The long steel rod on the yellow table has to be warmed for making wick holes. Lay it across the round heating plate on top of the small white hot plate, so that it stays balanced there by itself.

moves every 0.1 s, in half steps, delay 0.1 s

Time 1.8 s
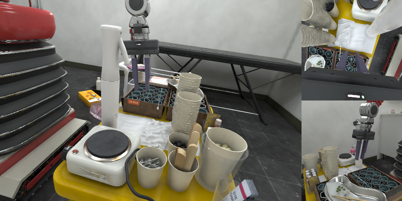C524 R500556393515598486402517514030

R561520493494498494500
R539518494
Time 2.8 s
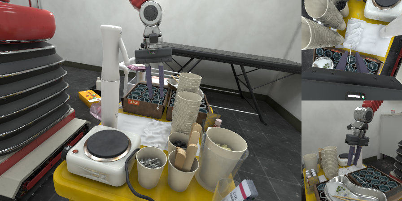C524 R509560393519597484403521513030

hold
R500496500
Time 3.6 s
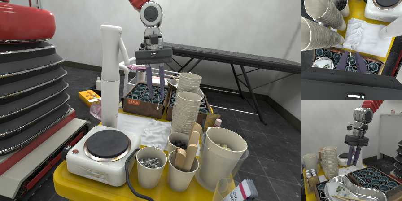C524 R511564392518597484403520513030

R514542492
R510536492
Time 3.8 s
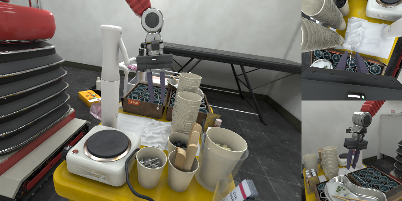C524 R512568391518597484403520513030

R507524497
R504510498
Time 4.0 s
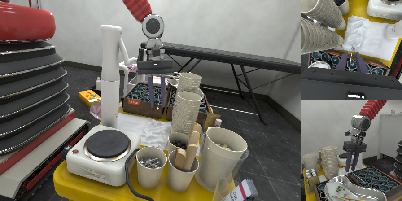C524 R512571391518597484403520513030

hold
R500498500
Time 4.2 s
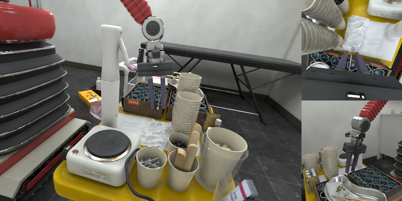C524 R513571390518597484403521513030

R500498500500500500470
hold
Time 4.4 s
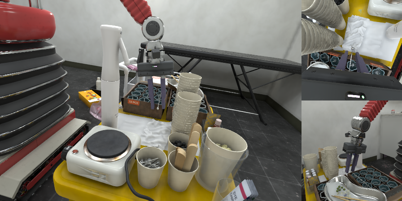C524 R513571390518597484403521513030

R500498500
hold
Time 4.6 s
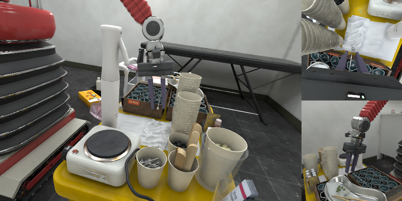C524 R513571390518597484403521513029

hold
hold
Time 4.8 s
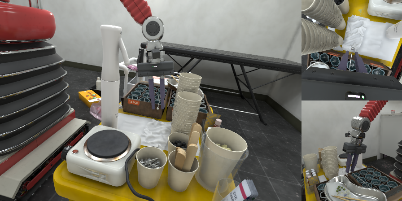C524 R513571390518597484403521513015

hold
hold
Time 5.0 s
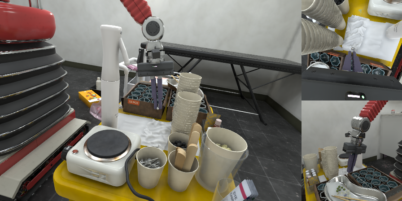C524 R513571390518597484403521513003

hold
hold
R499486502
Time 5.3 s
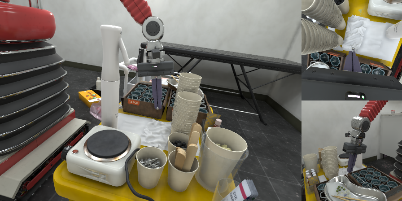C524 R513571390518597484403521513002

R499474502
R498456503
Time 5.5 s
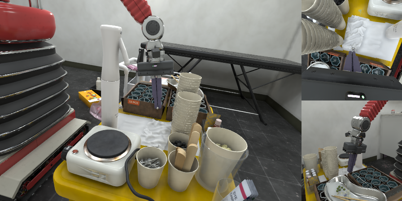C524 R513569391519597484403521513002

R493450503
R495448504
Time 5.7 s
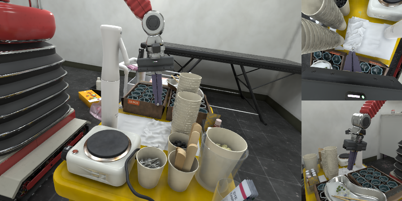C524 R512563391519597484403521513002

R495458504
R498476503
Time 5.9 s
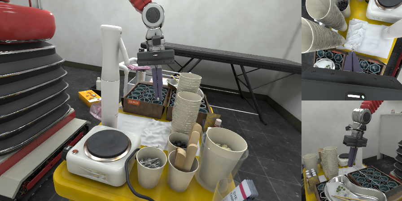C524 R512559391519597484403521513002

hold
hold
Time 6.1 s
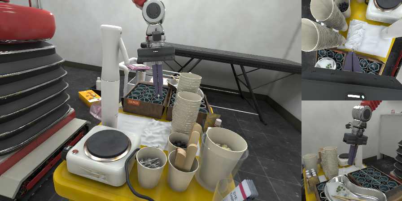C524 R512559392518597484403521513002

hold
R497480489502502501500
R499460476501506503500
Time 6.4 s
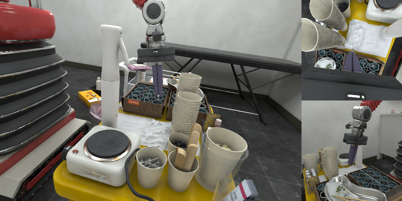C524 R511558391518597484403520513002

R501438456502508504500
R503428446501508506500
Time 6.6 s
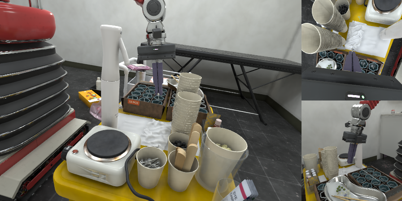C524 R511553387516597484403519516002

R502420428501510506500
R500422420501510506500
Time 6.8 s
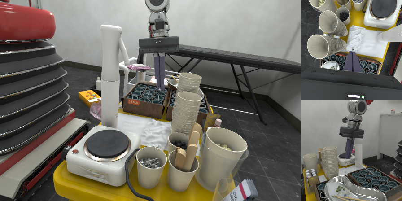C524 R512545380514598484403517519002

R497428406503510507500
R491440400503510507500
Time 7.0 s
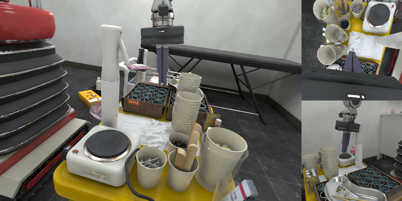C524 R512539374512598484404516522002

R480462396501510506500
R469482394501510506500
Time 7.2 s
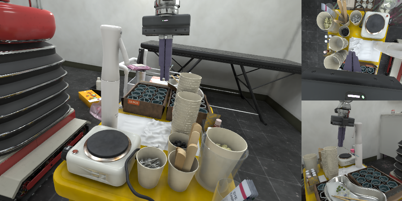C524 R510533361509598485404513526002

R457502395501508506500
R447520399501508506500
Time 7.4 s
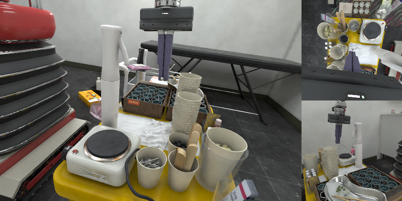C524 R507532352507599485405511529002

R439536408501508506500
R435546415501508506500
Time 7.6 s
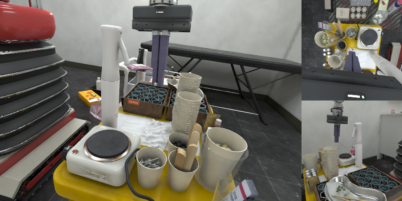C524 R502535342505599486405509531002

R432552425501508506500
R428554430501508503500
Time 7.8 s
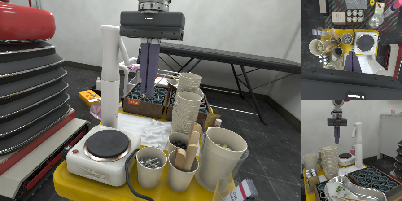C524 R495540334502599487406507534002

R425560435501508503500
R423562438502506504500
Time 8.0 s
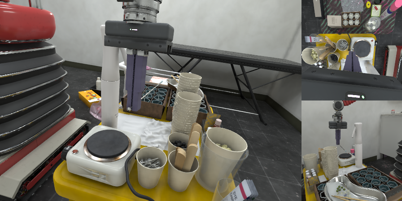C524 R488546327501599487407506537002

R423566443501506506500
R424564448501508506500
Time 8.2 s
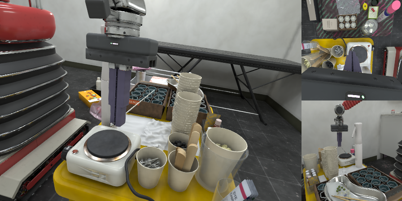C524 R478555319499599488408503539002

R435558457501508506500
R447550467502506504500
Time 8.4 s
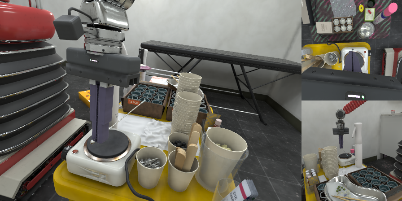C524 R473560316497599489409502541002

R469534478501504503500
R481522488
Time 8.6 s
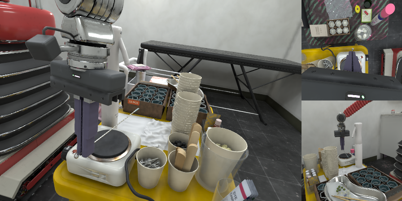C524 R468565312496599490410500543002

R493510496
hold
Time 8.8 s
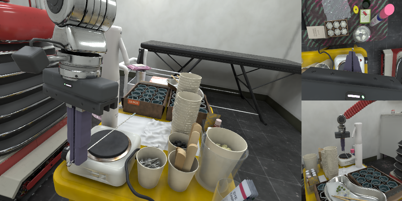C524 R467567311495599490410500544002

hold
hold
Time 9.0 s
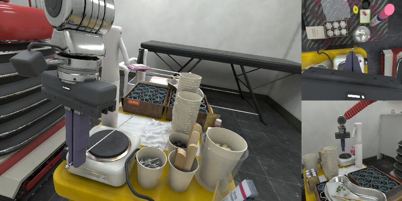C524 R466567311495599489410500544002

R500498500500502500500
R500504500
R500508500497502501500
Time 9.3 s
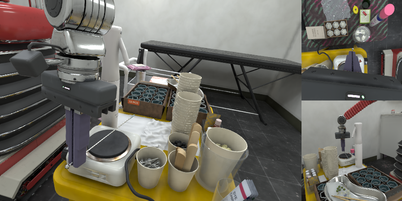C524 R466567311495599489410500544002

R500510500
R500508500497500501500
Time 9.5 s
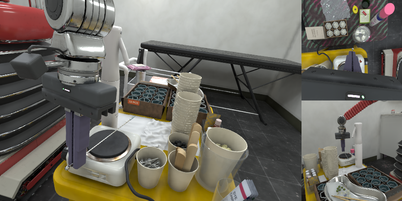C524 R466568311495599489411500545002

R500506500
R500506500
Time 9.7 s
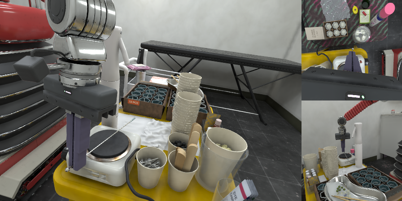C524 R466569311494599488411500545002

R500506500
R499506502
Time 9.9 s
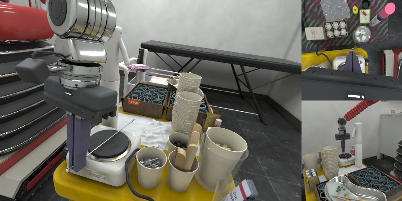C524 R466570311494599488411500545002

R500498500
R500496500
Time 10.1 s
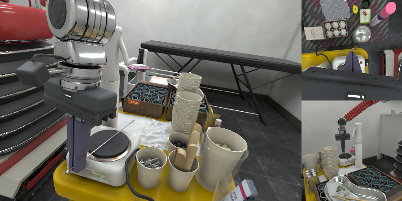C524 R466571311495599488411500545002

hold
hold
